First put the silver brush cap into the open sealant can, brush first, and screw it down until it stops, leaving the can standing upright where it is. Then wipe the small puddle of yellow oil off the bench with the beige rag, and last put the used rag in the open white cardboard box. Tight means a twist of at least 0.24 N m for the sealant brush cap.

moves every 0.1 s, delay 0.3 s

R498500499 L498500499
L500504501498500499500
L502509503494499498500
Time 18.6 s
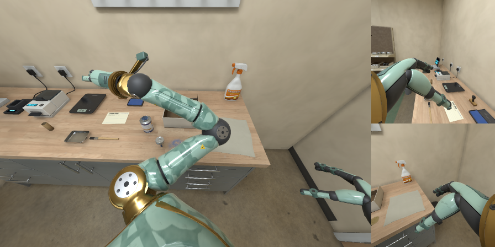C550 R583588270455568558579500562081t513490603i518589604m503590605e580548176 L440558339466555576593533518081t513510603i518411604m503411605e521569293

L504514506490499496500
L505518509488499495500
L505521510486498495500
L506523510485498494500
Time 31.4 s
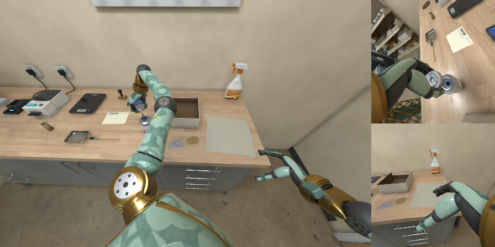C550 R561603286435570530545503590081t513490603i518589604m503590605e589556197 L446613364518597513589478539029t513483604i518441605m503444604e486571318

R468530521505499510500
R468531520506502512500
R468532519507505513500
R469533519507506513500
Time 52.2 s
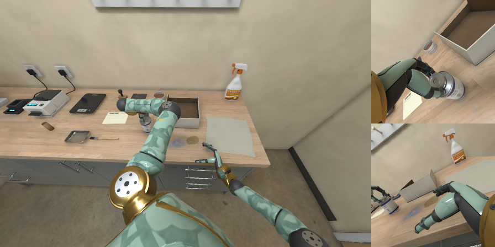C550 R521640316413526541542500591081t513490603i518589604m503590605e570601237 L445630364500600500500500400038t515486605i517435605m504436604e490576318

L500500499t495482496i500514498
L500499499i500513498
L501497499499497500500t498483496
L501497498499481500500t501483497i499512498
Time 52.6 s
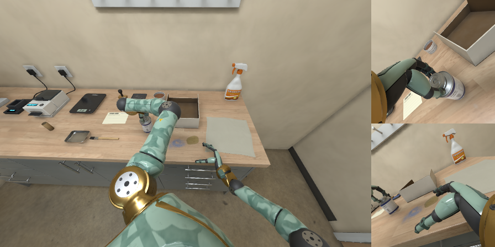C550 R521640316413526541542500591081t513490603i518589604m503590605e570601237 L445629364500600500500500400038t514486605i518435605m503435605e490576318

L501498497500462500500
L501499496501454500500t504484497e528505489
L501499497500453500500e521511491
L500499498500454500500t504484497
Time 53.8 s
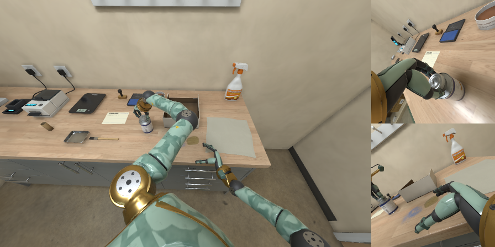C551 R521640315413526541542500591081t513490603i518589604m503590605e571601235 L446628363500600499588500453038t512486604i518436605m503435605e504580311

L500502498500500499500
L500503498
hold
L500503498t503483497
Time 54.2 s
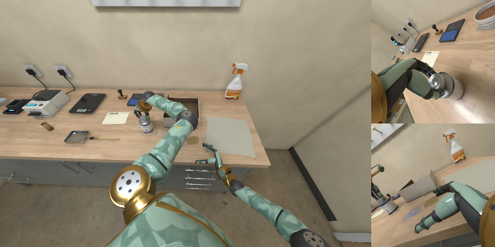C550 R521640315413526541542500591081t513490603i518589604m503590605e571601235 L446629363500600499588500453038t512486604i518436605m503435605e504580311

hold
hold
L499503499
hold
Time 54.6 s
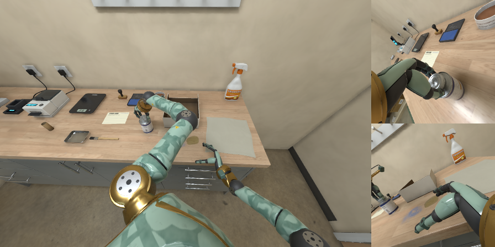C550 R521640315413526541542500591081t513490603i518589604m503590605e570601236 L446629364500600500588499453038t512486604i518436605m503435605e503581312

hold
hold
hold
hold
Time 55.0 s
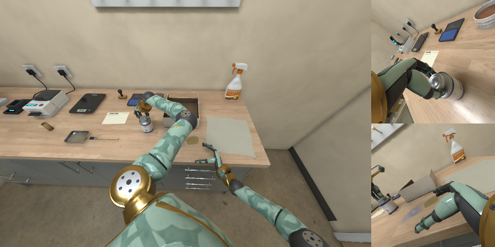C550 R521640315413526541542500591081t513490603i518589604m503590605e570601236 L446630364501600499588499453038t513486605i518436605m503436605e503581312

hold
L500501498501507500500
L500501498501514500500t502480496i500513497e502497500
L500501498501516501500t502479496i500514497m501505499
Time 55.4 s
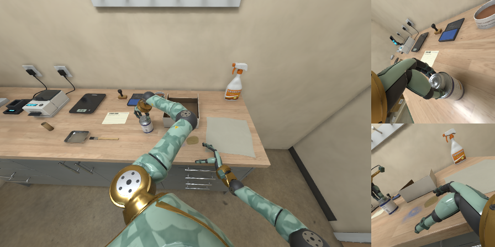C550 R521640315413526541542500591081t513490603i518589604m503590605e570601236 L446630364501600499588499453038t513486605i518436605m503436605e503581312

L500502498501518501500
L500502498500525500500t501479495e494491503
L500502498499533499500i499514497
L500502498500537500500e484498508
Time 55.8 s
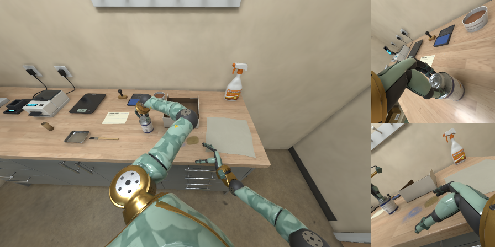C550 R521640315413526541542500591081t513490603i518589604m503590605e570601236 L446630364500600501577500437038t514486605i518436605m503436605e503579312

L500502497500538500500
L500502497500538500500
R499499498 L500502498500539500500
L500502498500539500500e470505509
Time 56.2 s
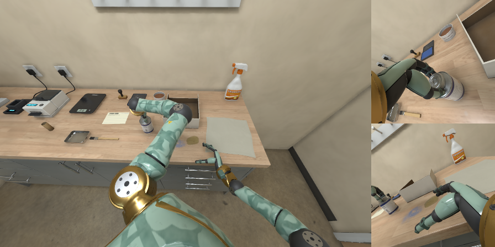C550 R521640315413526541542500591081t513490603i518589604m503590605e570601236 L446630363500600500538500408038t514485604i518435605m504435605e499575314

L500502497501538500500
L500502497501538500500
L500502497500538500500e468510504
L500502497500538500500
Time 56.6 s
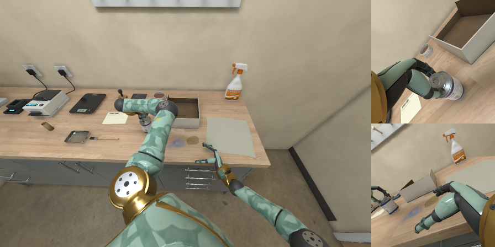C550 R521640315413526541542500591081t513490603i518589604m503590605e571601236 L446630363500600500482500402038t514485604i518435605m504435605e488575318

L500502497500535500500
L500502497500522500500
hold
Lt500481496m500506498
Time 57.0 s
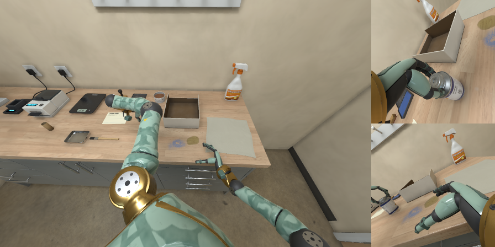C550 R521640315413526541542500591081t513490603i518589604m503590605e571601235 L446630363500600500432500427038t514485604i518435605m504435605e474578320

hold
hold
L500499497t501479496i500516497m501507499
L500496497
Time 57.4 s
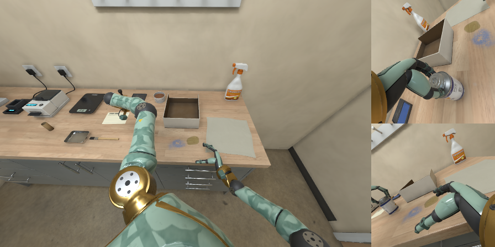C550 R521640315413526541542500591081t513490603i518589604m503590605e571601235 L446630363500600500423500436038t513485604i518435605m503435605e469579319

L500492497
L500488497
L501486496
L501486496t503478495
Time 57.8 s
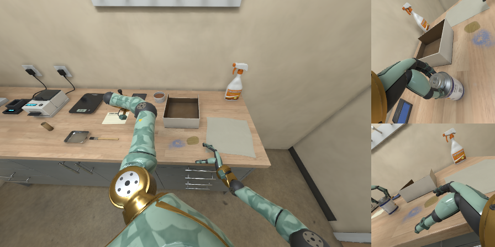C551 R521640315413526541542500591081t513490603i518589604m503590605e571601235 L446630362500600500423500436038t512486605i518436605m504435605e470578319

L501487497
L501490497
hold
L500498498
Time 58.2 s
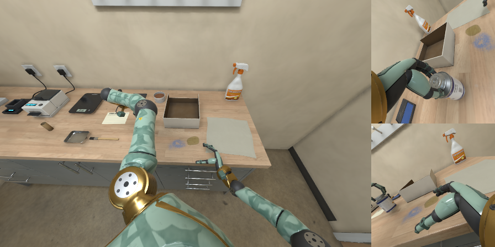C551 R522640314413526541542500591081t513490603i518589604m503590605e572601234 L446624362500600500423500436038t512486605i519436605m504435605e471575318

hold
L500498497
hold
hold
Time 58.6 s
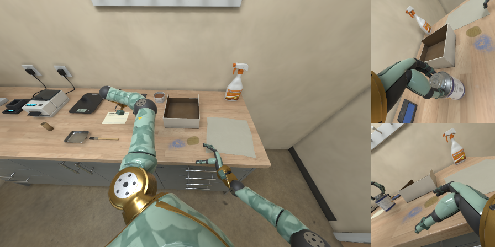C551 R522640314413526541542500591081t513490603i518589604m503590605e571601234 L446623362500600500423500436038t513486605i519436605m504435605e470574318

hold
hold
Le494493499
Le491485498
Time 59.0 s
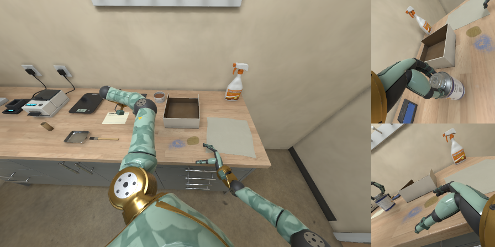C551 R522640314413526541542500591081t513490603i518589604m503590605e572601234 L446623362500600500423500436038t513486605i519436605m504435605e470574318

Lt504478494m500506498e489481496
L501498497500500500500e488483495
Le487486495
Le484486494
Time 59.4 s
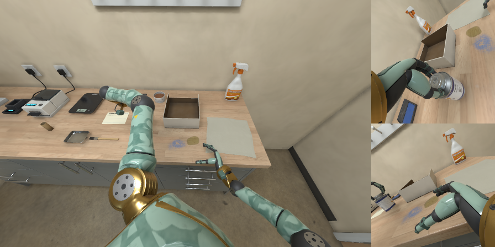C551 R522640314413526541542500591081t513490603i518589604m503590605e571601234 L446623362500600500423500436038t513486605i519436605m504435605e469571318

Lt501479495i498516496e484488493
L502498496e486490493
L511498490e498486494
L522497483500499500500e513481494
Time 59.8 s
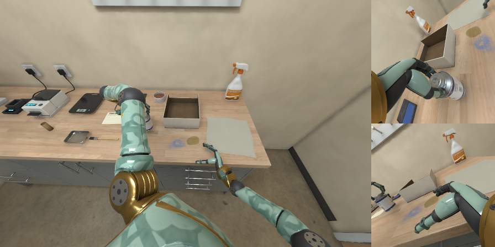C551 R522640314413526541542500591081t513490603i518589604m503590605e572601234 L446623362500600499423500436038t515486604i518436605m504436605e464562315

L531497477500498500500e523479494
L536498474500498500500e526480492
L537499473500498500500e526482490
L536498473500498500500e525485489
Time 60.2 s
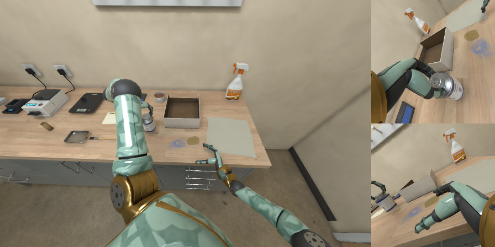C551 R522640314413526541542500591081t513490603i518589604m503590605e572601234 L453623357500600500424500435038t515486604i517436605m503436605e465553311

L535498474500498499500t500478495e524486488
L536499474500497499500
L536499474
L536498473500498499500e526492484
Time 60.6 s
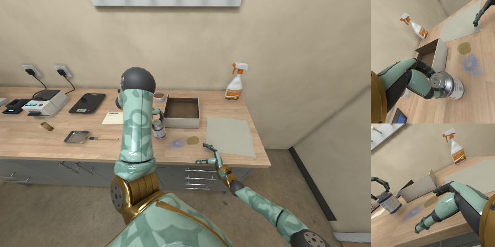C551 R521640315412526541542500591081t513490603i518589604m503590605e571601235 L468623347499600500426500433038t515486604i517436605m503436605e476543306

L537498473500498499500e532496483
L537499474499498500500
L535499475499498500500
L531499477500498499500
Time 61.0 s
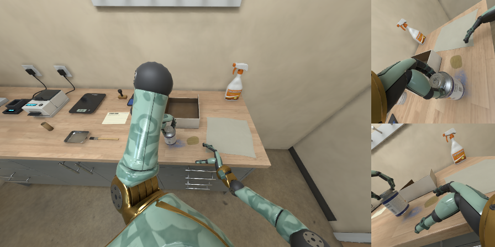C551 R521640315413526541542500591081t513490603i518589604m503590605e571601235 L485623336500600501429500430038t514486604i517436605m503436605e487537298

L524501482500498499500
L517504486t500478495i500515497
L510506491
L504508495
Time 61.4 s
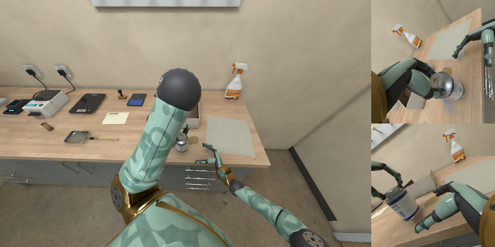C550 R521640315412526541542500591081t513490603i518589604m503590605e570601235 L499623326500600500431500427038t513486604i517436605m503436605e499535288

L501509498
L500510498
L500508498
L500506498
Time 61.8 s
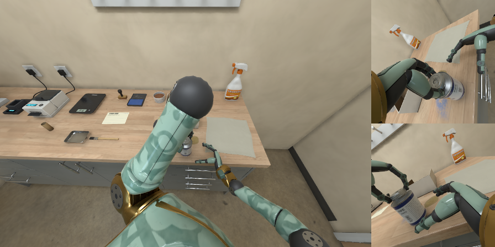C550 R521640315413526541542500591081t513490603i518589604m503590605e570601235 L503626324500600500432500427038t512486604i518436605m503435605e504537286

hold
L500500497
hold
hold
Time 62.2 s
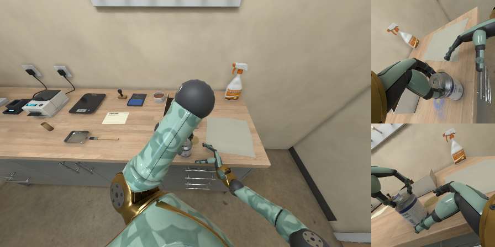C551 R521640315413526541542500591081t513490603i518589604m503590605e570601235 L503630324500600500432500427038t512486604i518436605m503435605e506541289

R489502503500501500500
R479505508m500499500 Lt503479495
R475505509
R475505509t500501500i500499500
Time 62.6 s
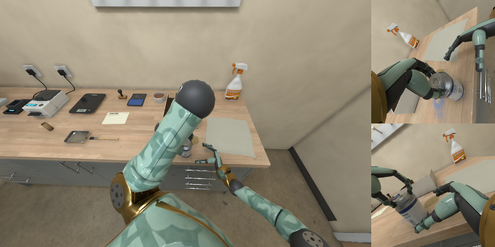C550 R520640316413526541543500590081t513490603i518589604m503590605e570601235 L503630324500600500432500427038t511486604i518436605m503435605e506541289

R476506508t500505501i500497501m500499500
R478506507t501500500i500499500
R483503505t500499500
R491500501t500498500
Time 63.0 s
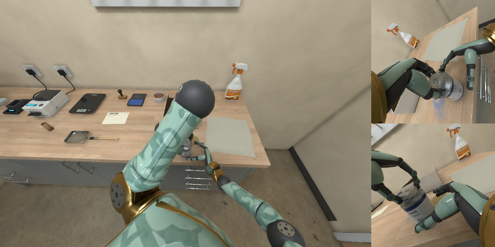C550 R510643321413526542543500590081t513490603i518588604m503589605e561605240 L503630324500600500432500427038t512486604i518436605m503435605e506541289

R497499497
Lt504479495
hold
hold
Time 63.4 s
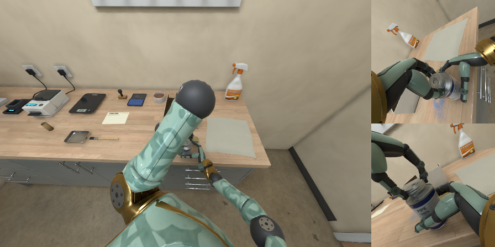C551 R504645324413526542543500590081t513490604i518587604m503588605e552607242 L503630323500600500432500427038t512486604i518436605m503435605e507541289

hold
hold
R500498496
hold
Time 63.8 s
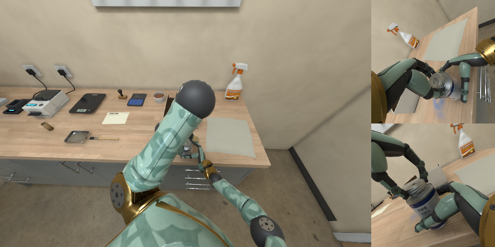C550 R504645324413526542543500590081t513491604i518588604m503588605e552607242 L503630323500600500431500427038t513486604i518436605m503435605e507541289

R500498496
hold
hold
Rt500507501i500494501m500496500
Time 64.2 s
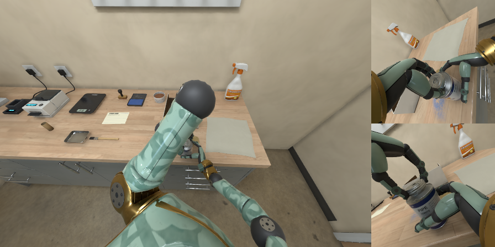C550 R504645323413526542543500590081t513491604i518588604m503588605e552607242 L503630324500600500431500427038t514486604i518436605m503435605e507541289

Rt500508501i500492501m500495500
Rm500495500 Lt501479495
Rt500505500i500495500m500495500
Rt500504500i500495500m500495500
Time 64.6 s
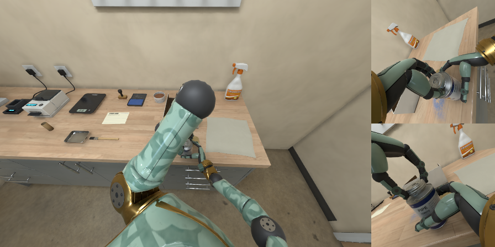C550 R504645323413526542543500590079t513494604i518585605m503587605e553607242 L503630324500600500431500427038t514486604i518436605m503435605e507541289

Rt500504500i500495500m500495500
Rt500505500i500495500m500495500
Ri500499500m500495500
Rt500499500m500495500
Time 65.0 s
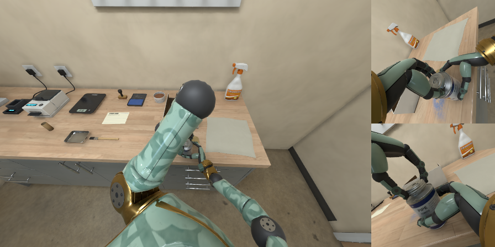C550 R504645323413526542543500590066t513501605i518577605m503580605e553607242 L503630324500600500432500427038t513486604i518436605m503435605e507541289

Rm500495500
Rt500516500i500489500
Rt501533496i499479499m500490499
Rt503545490i499471496m500485498
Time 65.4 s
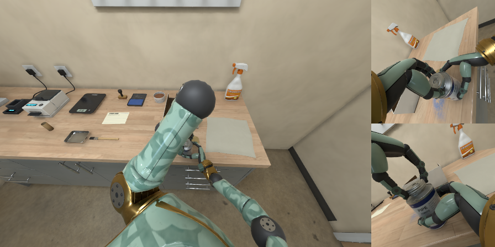C550 R504645323413526542543500590062t513501605i518577605m504576605e553607242 L503630324500600500432500427038t513486604i518436605m503435605e507541289

hold
Rt503543489i500470495m500484497
hold
hold
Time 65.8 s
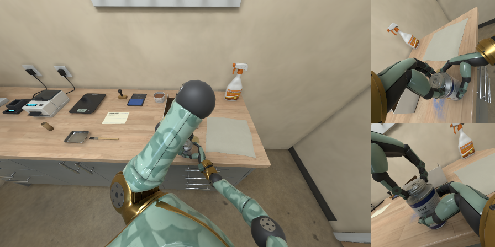C550 R504645323413526542543500590058t513504605i517575605m503575605e552607242 L503630324500600500432500427038t513486604i518436605m503435605e507541289

L499500498501520500500
L499500498501540500500
L499500499500547500500
L499500499500548500500
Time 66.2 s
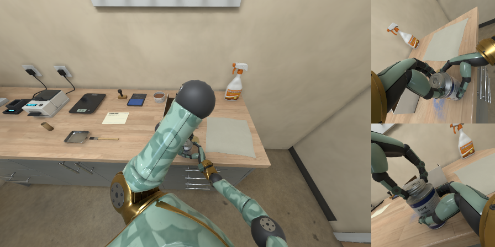C550 R504645323413526542543500590058t513505605i518575605m503575605e552607242 L503630324500600500428500430038t513486604i518436605m503435605e507541289

L499500499500548500500e494515518
L499500498500548500500
L500500498500548500500t500480496e502518514
L500500499500548500500
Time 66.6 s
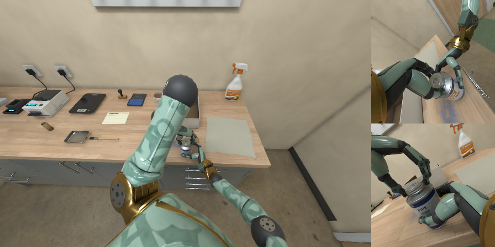C550 R504645323413526542543500590058t513505605i518575605m503575605e553607242 L503630324500600500400500494038t514486604i518436605m503436605e500543298

L499501499500547500500
L499502499500544500500t499485497i500511498m500504499e498512509
L499501499501527500500t500495500i500504500m500501500
Lt500501500i500499500m500499500e494502504
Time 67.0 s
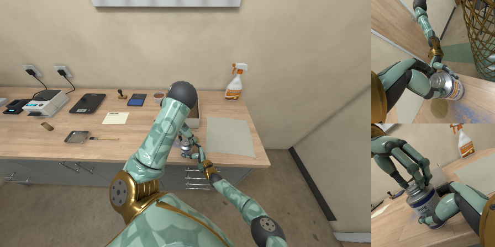C550 R504645323413526542543500590058t513505605i518575605m503575605e552607242 L503630324500600499423501563038t514486604i518436605m503436605e500550303

Lt500503500i500498500m500498500
Lt500504500i500498500m500497500e494500503
L500499497t500504500i500498500m500497500
L501499497500496500500i500498500e494498502
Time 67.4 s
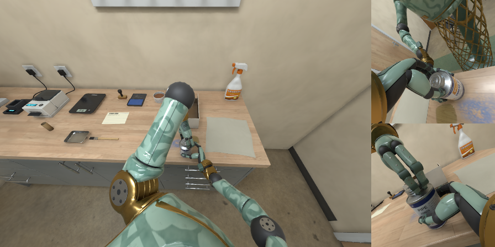C550 R504645324413526542543500590058t513505605i518575605m503575605e552607242 L503630324500600500448500585041t514486605i518433606m503434605e499551306

L501499497500479500500t500503500m500499500e490495502
L501500496500461500500t499501500i500499500
L501499496500453500500e489487495
L500499497500452500500i500501500e491487493
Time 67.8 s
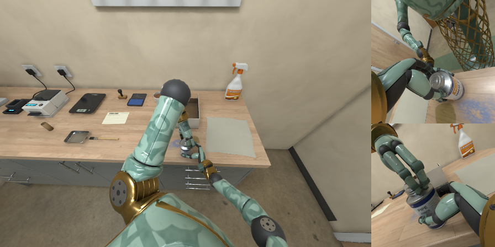C551 R504645323413526542543500590058t513504605i518575605m503575605e552607242 L503630324500600500442500581047t514490605i518431606m503431605e496550305

L500500498500453500500
L501500499500453500500e494488491
L501499499500452500500
L501499498501452500500t499496500i500504500m500504500e505491488
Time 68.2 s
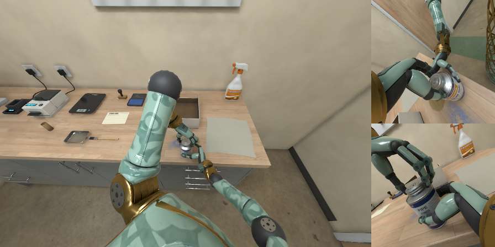C551 R504645323413526542543500590058t513505605i518575605m503575605e553607242 L503630323500600500403500524048t513491605i518431606m503431605e491543303

L500500498500453500500t499492500i500507500m500508500
L500500499500456500500t500494500i500503500m500501500e534502483
L500500499501473500500t501488499i500506499m500502500
L501500499501491500500t502481496i499511498m501503499
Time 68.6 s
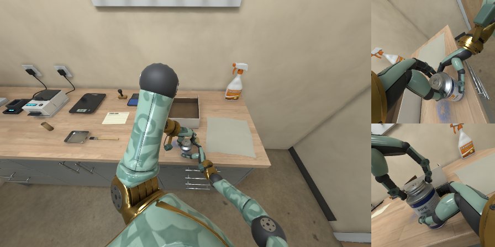C551 R505645323413526542543500590058t513505605i518575605m503575605e553607242 L504631323500600500412500453045t513490605i518433606m503432605e490537297

Lt502480496i499512498m501505499
Lt502479495i499514497m500507498
L499500500
Li499514497m500507499
